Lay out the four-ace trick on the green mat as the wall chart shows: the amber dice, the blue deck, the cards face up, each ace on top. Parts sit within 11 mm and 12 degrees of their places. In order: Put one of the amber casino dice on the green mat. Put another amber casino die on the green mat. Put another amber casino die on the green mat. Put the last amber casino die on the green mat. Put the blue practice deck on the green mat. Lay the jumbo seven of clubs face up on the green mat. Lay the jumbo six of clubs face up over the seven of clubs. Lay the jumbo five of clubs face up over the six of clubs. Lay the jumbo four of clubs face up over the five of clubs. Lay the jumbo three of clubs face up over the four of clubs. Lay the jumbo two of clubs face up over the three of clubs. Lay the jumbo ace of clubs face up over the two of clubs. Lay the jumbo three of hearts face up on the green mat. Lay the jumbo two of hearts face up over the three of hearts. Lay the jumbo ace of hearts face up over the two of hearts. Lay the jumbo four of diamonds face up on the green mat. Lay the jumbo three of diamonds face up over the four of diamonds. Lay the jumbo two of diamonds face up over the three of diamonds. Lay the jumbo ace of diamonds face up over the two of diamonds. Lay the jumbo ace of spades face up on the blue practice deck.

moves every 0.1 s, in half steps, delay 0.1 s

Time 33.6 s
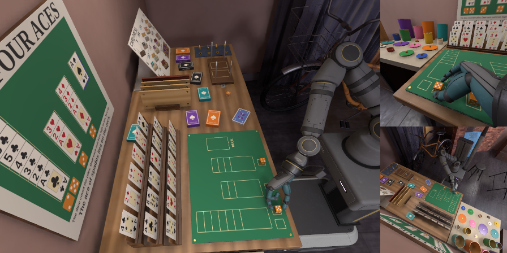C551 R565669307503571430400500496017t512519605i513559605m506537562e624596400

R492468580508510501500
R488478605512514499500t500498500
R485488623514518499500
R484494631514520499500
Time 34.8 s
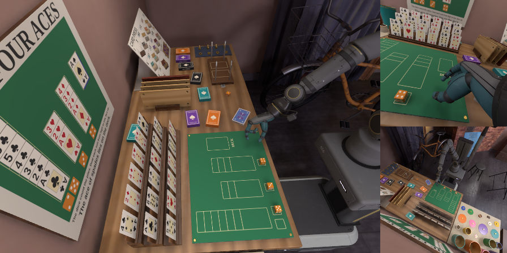C551 R557663375486587453404500529020t512517605i513562605m506537562e652577394

R482496635516520495500
R482496635516518495500
R482496635515520493500
R482496635515520493500
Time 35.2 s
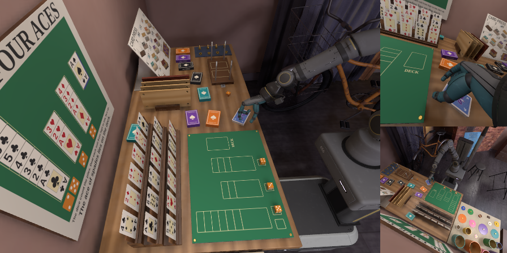C551 R554663400484591463408500540020t512517605i513562605m506537562e648577393

R480496635515520493500
R480496635517520493500
R482498635515520493500
R482498633515520491500
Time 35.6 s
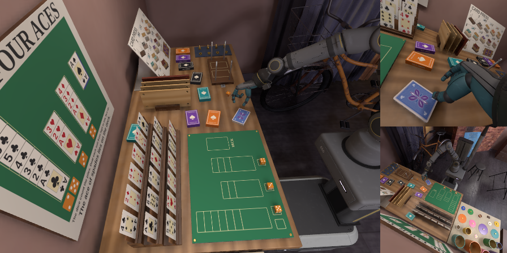C551 R550662426484595473414500551020t512517605i513562605m506537562e641580394

R482498629515520491500
R481498619513518493500
R485498593510514495500
R489498565508510497500
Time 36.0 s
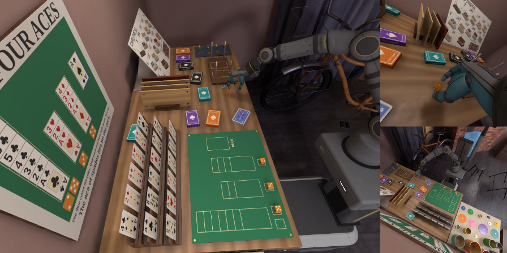C551 R548662448486597481420501560020t512517605i513562605m506537562e633587397

R494498534
R497500514
R498500504
hold
